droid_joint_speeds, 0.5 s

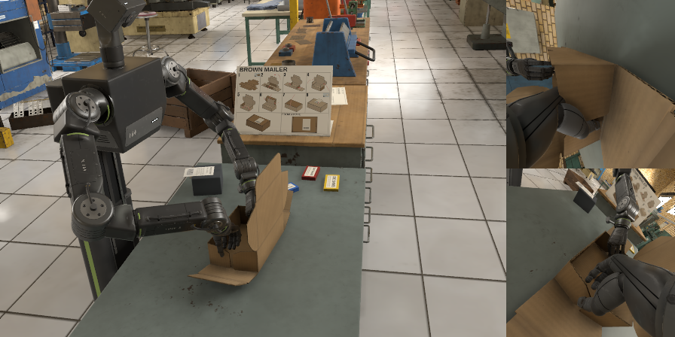R joints 40 44 -66 95 87 -60 -63, 421 -118 71, 0 0 -100, -15 99 0, 25, tips 13 20 104, 18 59 105, 1 55 104, -12 55 102, -24 58 92. L joints 18 45 -59 102 38 -24 -60, 455 122 24, 68 3 -73, 6 99 10, 0, tips 14 -33 104, 18 -43 106, 3 -42 104, -10 -40 101, -23 -40 92. Torso joints 830. Base. Camera 1020 -1177 900, -38 82 -43, 92 39 -6

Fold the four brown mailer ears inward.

[0.00, 0.39, 0.23, 0.07, 0.32, -0.14, -0.20, 0.00, 0.000, -0.045, -0.003, 0.000, 0.044, 0.000, 0.004, 0.058, 0.001, 0.004, 0.048, 0.000, 0.000, 0.035, -0.009, 0.00, 0.00, 0.00, 0.00, 0.00, 0.00, 0.00, 1.00, 0.000, 0.000, 0.000, 0.001, -0.002, 0.002, 0.000, 0.000, 0.000, 0.000, 0.000, 0.000, 0.000, 0.000, 0.000, 0.000, 0.000, 0.000, 0.000]
